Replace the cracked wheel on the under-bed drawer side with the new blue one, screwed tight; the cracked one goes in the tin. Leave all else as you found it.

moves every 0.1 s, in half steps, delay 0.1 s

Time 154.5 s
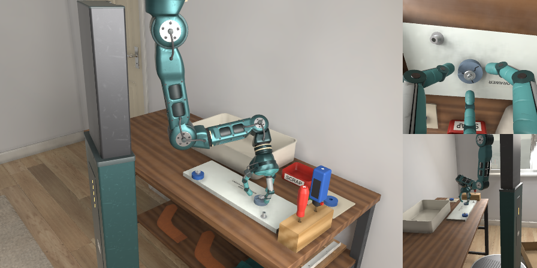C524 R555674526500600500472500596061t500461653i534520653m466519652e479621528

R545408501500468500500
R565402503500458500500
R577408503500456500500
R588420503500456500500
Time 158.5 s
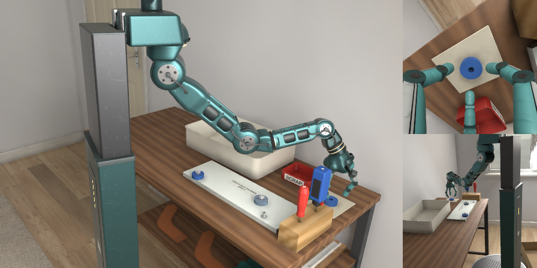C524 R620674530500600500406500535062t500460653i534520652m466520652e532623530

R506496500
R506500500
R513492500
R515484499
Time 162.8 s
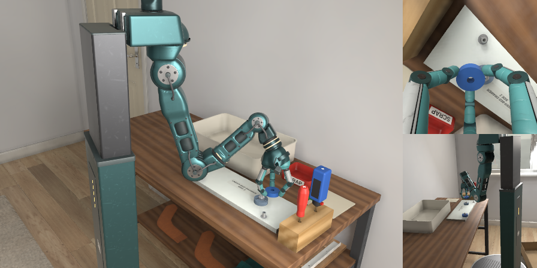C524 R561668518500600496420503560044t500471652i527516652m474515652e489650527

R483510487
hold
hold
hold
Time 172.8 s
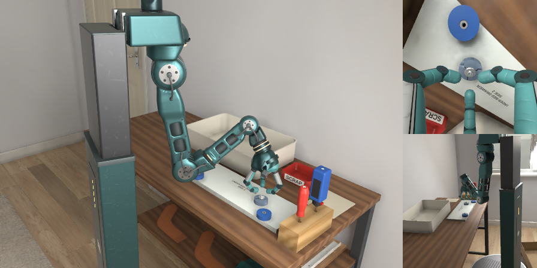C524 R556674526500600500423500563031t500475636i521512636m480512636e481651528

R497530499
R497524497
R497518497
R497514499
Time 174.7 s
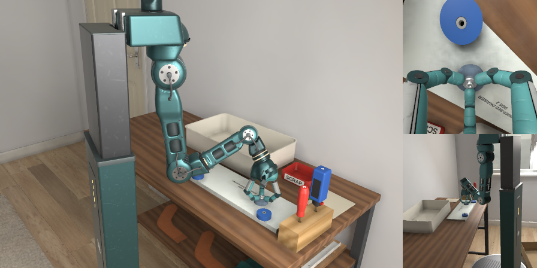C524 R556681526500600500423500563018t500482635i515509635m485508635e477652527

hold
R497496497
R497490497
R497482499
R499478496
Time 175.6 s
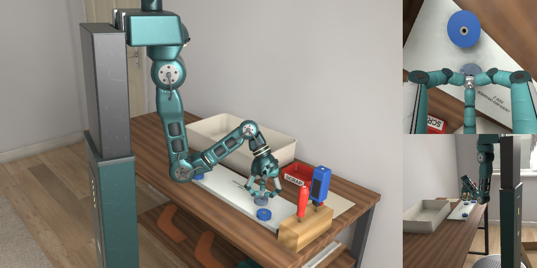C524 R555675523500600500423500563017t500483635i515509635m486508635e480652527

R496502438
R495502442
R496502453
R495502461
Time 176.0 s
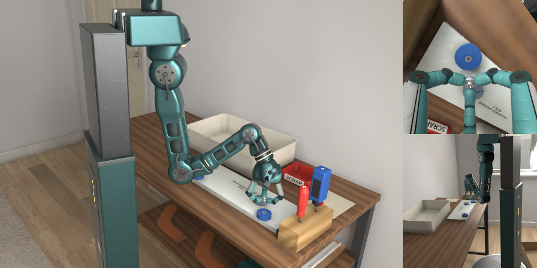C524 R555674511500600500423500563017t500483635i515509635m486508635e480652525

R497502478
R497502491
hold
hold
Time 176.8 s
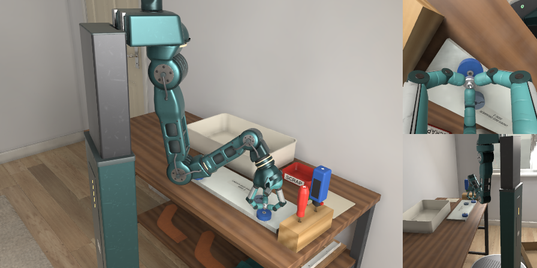C524 R555676505500600500423500563017t500483635i515509635m486508635e480652524

hold
hold
hold
R497504497
R497508497
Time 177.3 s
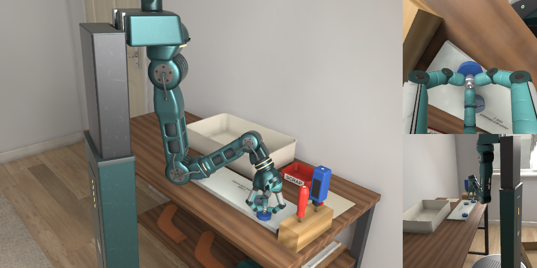C524 R555678505500600500423500563017t500483635i515509635m486508635e479652524

R497512497
R497512497
R497510497i494495496m506496496
Ri494495496m506496496
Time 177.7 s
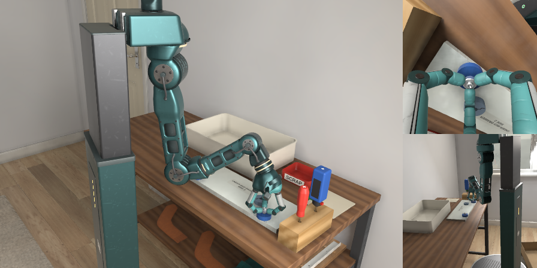C524 R555680505500600500423500563017t500483635i515509635m486508635e478652524

Ri494495496m506496496
Ri494495496m506496496
Ri494495496m506496496
Rt500502499i497497498m503498498
R499504496t500500501i499500500m501500500
Rt500499500i501500500m499500500
Rt500498500i501501500m499501500
R497502497t500497500i502501500m498501500
Rt500497500i502501500m497501500
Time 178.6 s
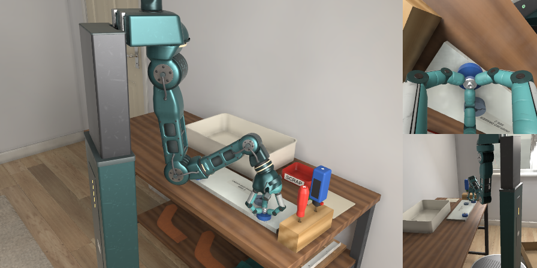C524 R555680505500600500423500563020t500481635i516509635m484509635e478652524

R497500497t500496500i504502500m496502500
R497498497
R497492497m497502501
R497484497t500499501i501501501
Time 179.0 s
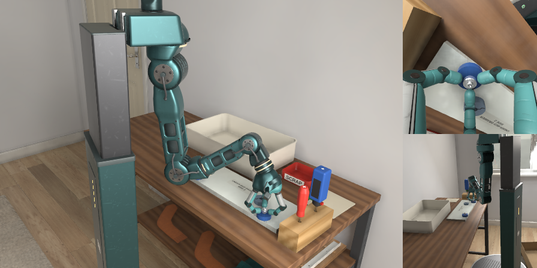C524 R555679505500600500423500563029t500477635i520511635m481511635e478652524

R499472503t500499501
R499458515
R498460532
R499472553
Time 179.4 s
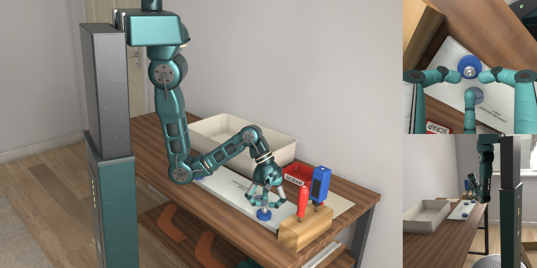C524 R555672507500600500423501563031t500476636i521512636m479512636e481651524

R498488549
R496498527
hold
hold
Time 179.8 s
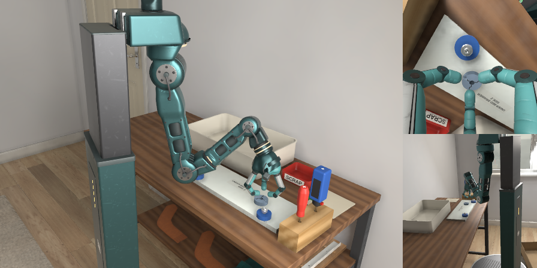C524 R555669516500600499423501563031t500476636i521512636m479512636e483651525

R498502494
hold
Rt500499500i501500500
Rt500493506i506504506m494504506
Rt500478514i522513516m478513516
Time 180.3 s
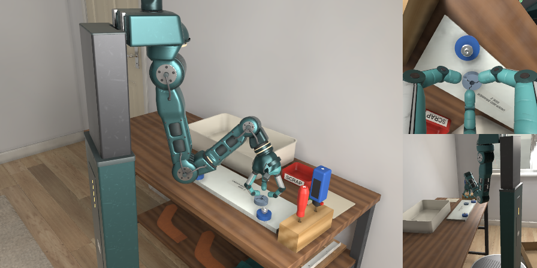C524 R555669515500600500423500563031t500476636i521512636m479512636e483651525

Rt500456517i537521517m463522517
Rt500450510i544525510m456525510
Rt500464502i530517502m470517502
Rt500481498i518510498m482510498
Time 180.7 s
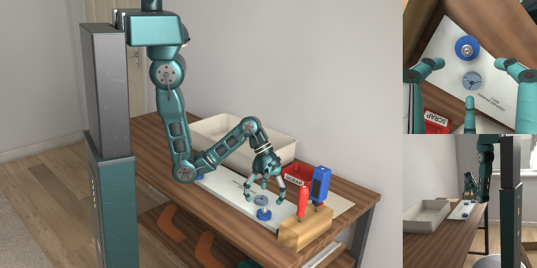C524 R555669515500600500423500563112t500434655i555532655m445532655e483651525

Ri507504498m493504498
hold
Rt500506500i499499499m501499499
R496502501t500513500i493496500m507496500
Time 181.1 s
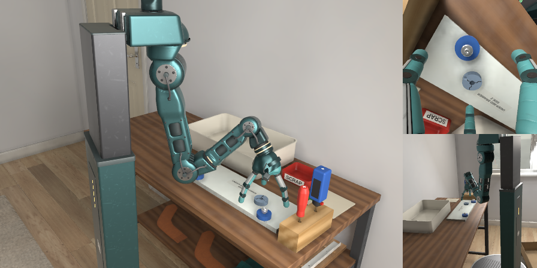C524 R555669515500600500423500563148t500416653i573542653m427542653e483651525

R498502505t500513500i490494500m510494500
R498504507t500509499i491495499m509495499
R498504507t500505499i491495499m509495499
R496502508t500504500i491495500m509495500
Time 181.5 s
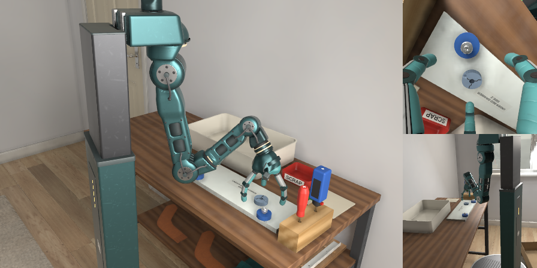C524 R555669517500600500423500563125t500431653i562536653m438536653e483651526

R496502508t500504500i490494500m511494500
R498504507t500506500i489494500m511494500
R498504507t500507500i490494500m510494500
R498502507t500508500i490494500m510494500
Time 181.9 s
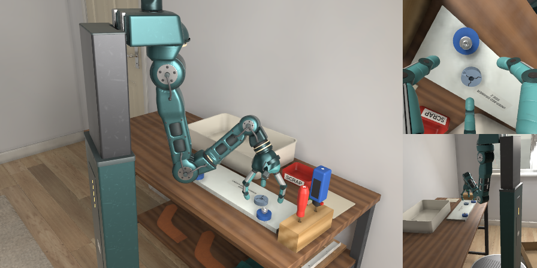C524 R555669519500600500423500563099t500438653i548528652m452528652e483651526

R496502508t500508500i490494500m510494500
R498502507t500508500i490494500m510494500
R498504507t500508500i496497500m504497500
R498504507t500509500i496497500m504497500
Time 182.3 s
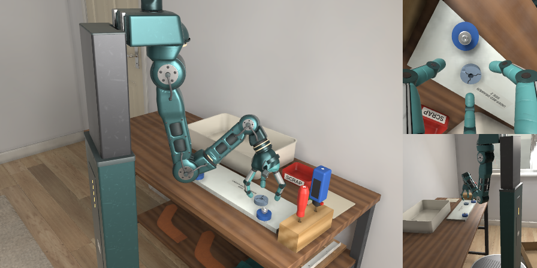C524 R555669521500600500423500563078t500446653i538522653m462522652e483651527

R496504508t500512500i497498500m503498500
R496502508t500501500
R498502507t500504499i491495498m509495498
R498502507t500504500i499499500m501499500
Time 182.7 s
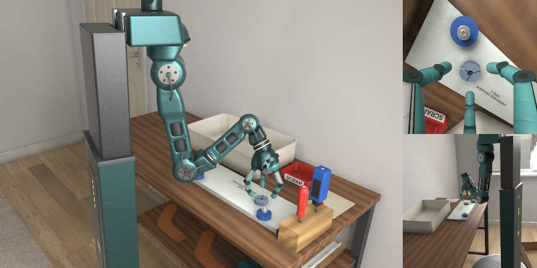C524 R555670523500600500423500563067t500455653i535520653m465520653e483651527

R499504509t500505499i497498499m503498499
R497504510t500501500i503502501m497502501
R496502508t500501500
hold
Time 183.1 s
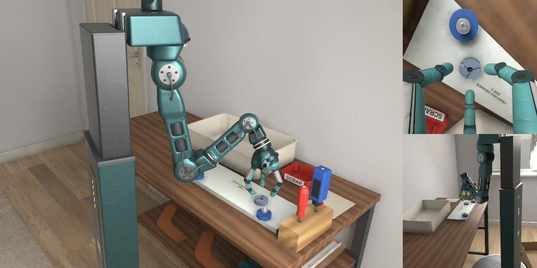C524 R555670526500600500423500563061t500459652i533519652m468519652e483651528

hold
hold
R499522496
R499542496
R497544497
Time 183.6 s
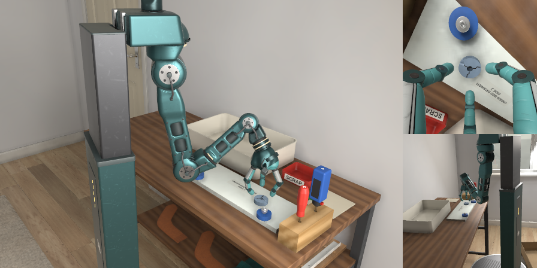C524 R555671526500600500423500563062t500460652i534520653m466520653e482651528

R497536499
R497528499
R497522499
R497512497
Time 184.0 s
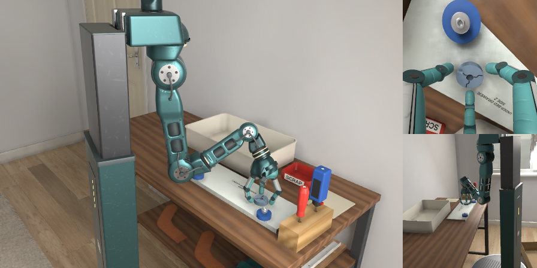C524 R555679526500600500423500563062t500460652i534520653m466520653e478652527

R497506497
hold
hold
Rt500504500i495497500m504497500
hold
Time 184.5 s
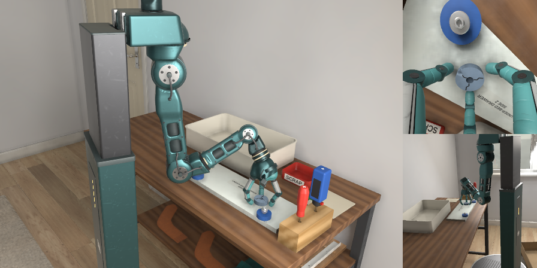C524 R555680526500600500423500563062t500460652i534520653m466520653e477652527

Rt500504500
Rt500504500i495497500m504497500
Rt500504500i495497500m504497500
Rt500504500m504497500
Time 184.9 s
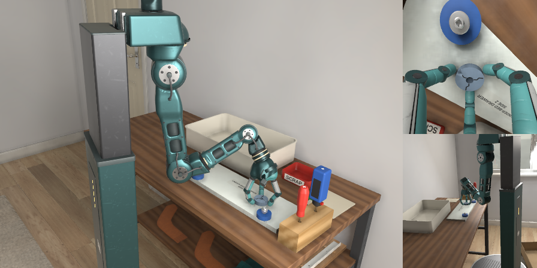C524 R555681526500600500423500563052t500465652i529517653m470517653e477652527

Rt500504500i495497500m504497500
Rt500501501i499500500m501500500
Rt500504499i493496498m507496498
Rt500509497i487493495m513493495
Rt500513495i482490492m518490492
hold
R497498499
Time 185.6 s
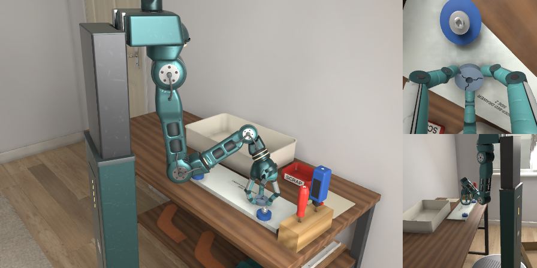C524 R555681526500600500423500563043t500469652i525514652m474515652e477652527

R497492499
R499486498
R499480496
R510462509502494499500
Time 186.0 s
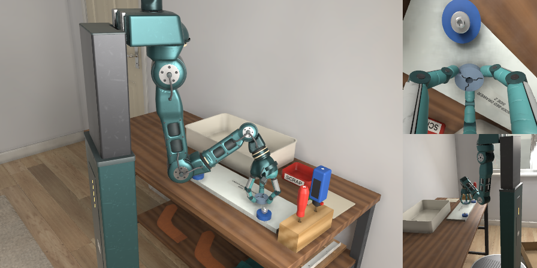C524 R555678526500600500423500563043t500469652i525514652m474515652e478652527

R532438531502486499500
R557440554500480500500
R579464574500480500500
R589488586500482500500
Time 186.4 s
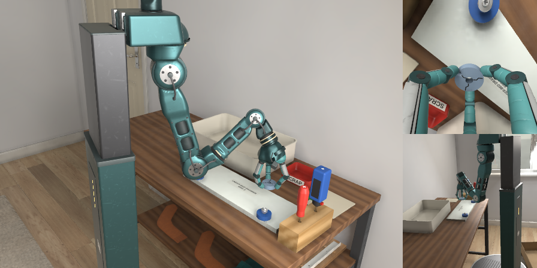C524 R565667534500600500416500555043t500469652i525514652m474515652e490650530

R592496589500482500500
R592496589502480499500
R589494588502480499500
R589494586501482497500
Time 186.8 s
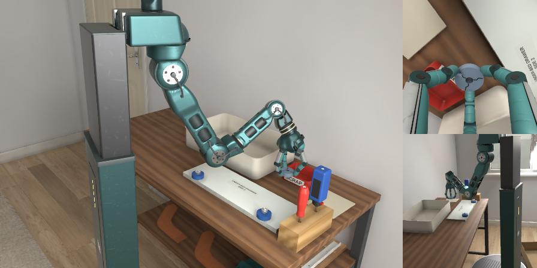C524 R585666554499600500409499542043t500469652i525514652m474515652e508642539

R591486587502482495500
R584484579504484492500
R572490566503486490500
R549498542504490492500
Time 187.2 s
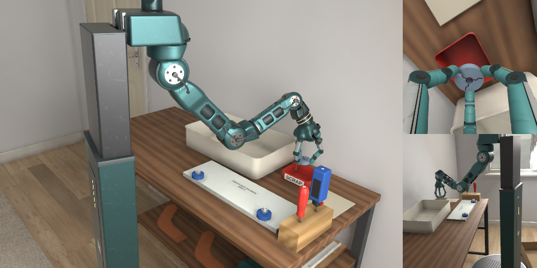C524 R604664572501600500405501531043t500469652i525514652m474515652e523629549

R524494519504494492500
hold
hold
hold
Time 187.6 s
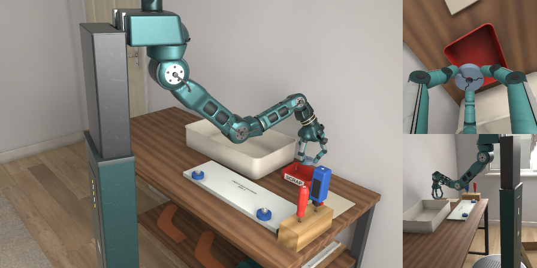C524 R608667576500600500404500527043t500469652i525514652m474515652e527624552

R506472500
R506476500
R506496498
R504516494505502490500
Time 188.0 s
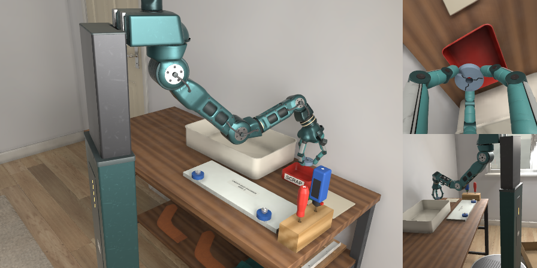C524 R608668575500600500404500527043t500469652i525514652m474515652e526625551

R507524495
R511518502504500488500
R512508504
R513498506
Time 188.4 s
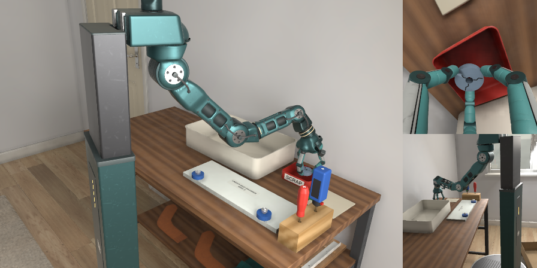C524 R607679574500600500404500527043t500469652i525514652m474515652e524627550

R515486506506502487500
R515476506
R515468506506500485500
hold
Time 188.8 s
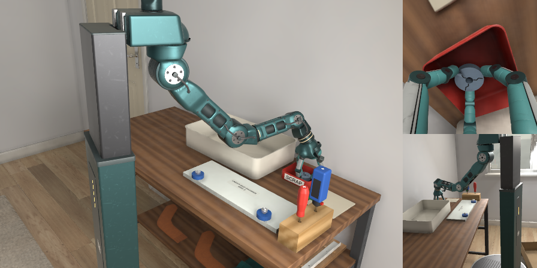C524 R607684574499600500404499528043t500469652i525514652m474515652e524628550

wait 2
Rt500506498i492495497m508495497
R519458506t500499500i499500500m500500501
R519456506i501500500m499500500
Rt500499500i501501500m499501500
R517454507t500498500i501501500m498501500
R517450507t500497500i502501500m498501500
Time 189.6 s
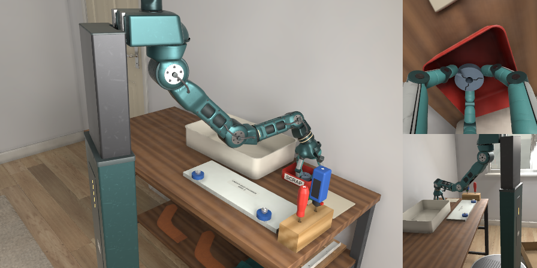C524 R607684574500600500404499527046t500468652i526515652m473516652e524628550

R515440506t500492500i508505500m493504500
R514428504504500488500t500495500
R512416504
R512406504t500499500i502501500m498501500
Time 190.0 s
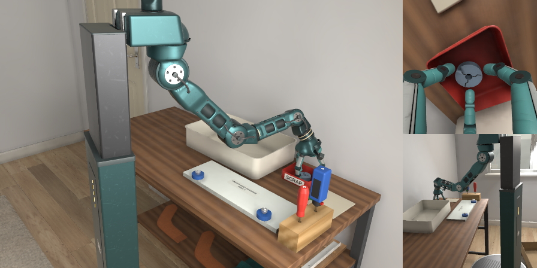C524 R607680574500600500404500527059t500461652i532519653m467519653e524628550

R510404503505500490500
R510406503
R507414502
R507424502
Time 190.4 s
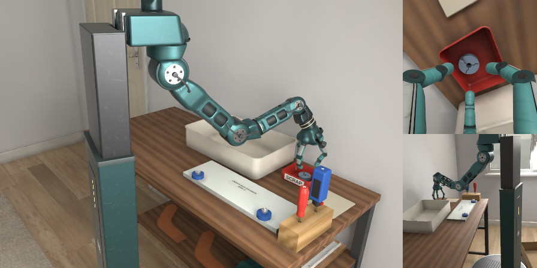C524 R607668574500600500404500527063t500460652i534520653m466520653e525626551

R505446502
hold
R504474501
hold
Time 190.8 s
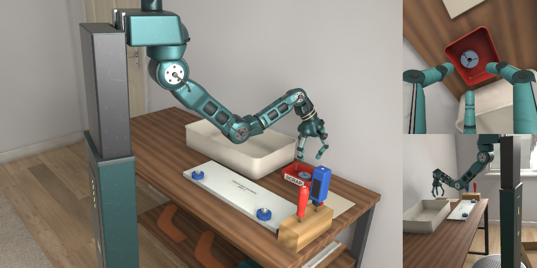C524 R607661574500600501404500527063t500460652i534520653m466520653e527624551

hold
hold
R505476502
R506476504
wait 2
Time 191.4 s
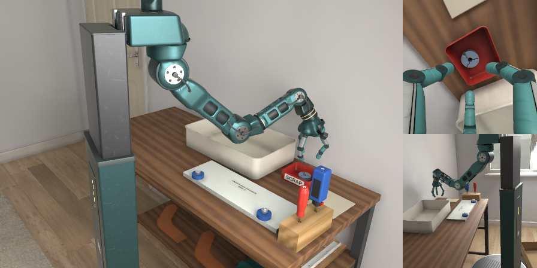C524 R607661574500600501404500527063t500460652i534520653m466520653e527624551

hold
R504472501
R504462501e531450515
R504448501e530434513
R504434501e528422514
R504424501e531416515
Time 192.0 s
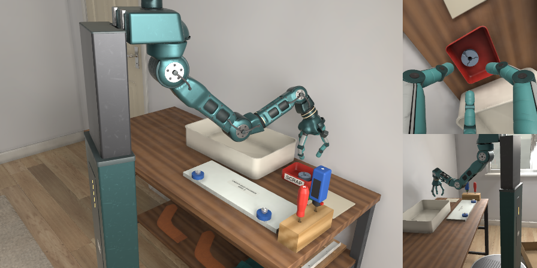C524 R607658574500600500404500527063t500460652i534520653m466520653e527621551

R507414502e533414516
R507420502e531418515
R507428502e528420514
R505432502e528422514
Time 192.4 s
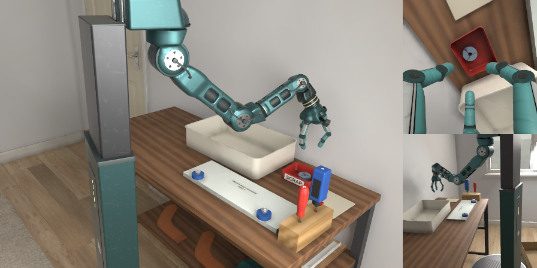C524 R607647574500600500404500527063t500460652i534520653m466520653e528612552

R507432502504502488500e528422514
R507426502e528420514
R507424502e528418514
R507426502e530418513
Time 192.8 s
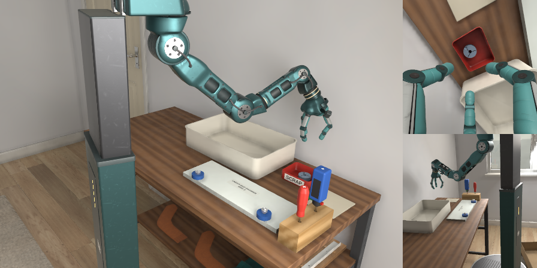C524 R607638574500600500404500528063t500460652i534520653m466520653e527603552

R507426502e530420513
R507426502e530422513
R507428502506500487500e530422513
R508430504e528420514
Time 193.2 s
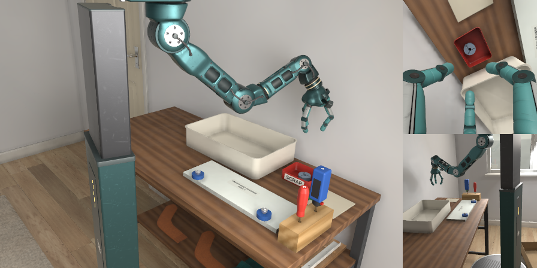C524 R607629574500600500404500528063t500460652i534520653m466520653e527595552

R510434503e528420514
R507444502e528432514
hold
hold
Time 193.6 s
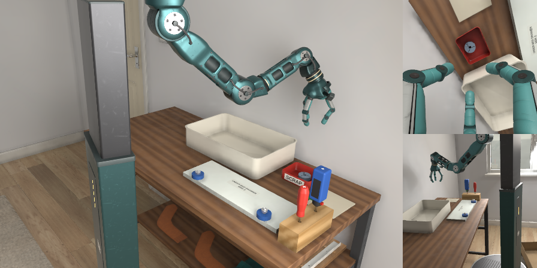C524 R607623574500600500404500528063t500460652i534520653m466520653e527587551

R510464503
hold
hold
R499466454504518488500
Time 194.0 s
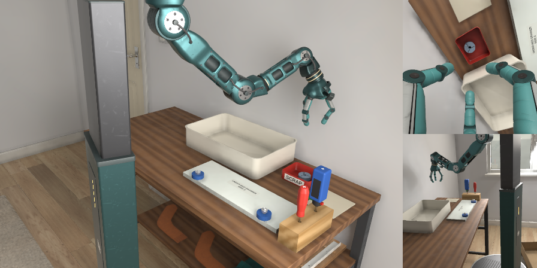C524 R607623574500600500404500528063t500460652i534520653m466520653e527587551

R488468405503536490500
R484470381504544492500
R486470380504544492500
R485472383502544493500
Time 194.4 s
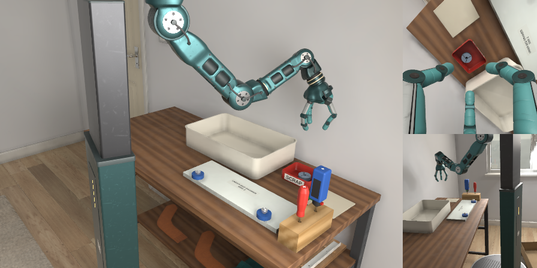C524 R604623558499600500412499547063t500460652i534520653m466520653e525591544

R483476383500544494500
R482480386500542494500
R481482384499544496500
R480482382499544496500
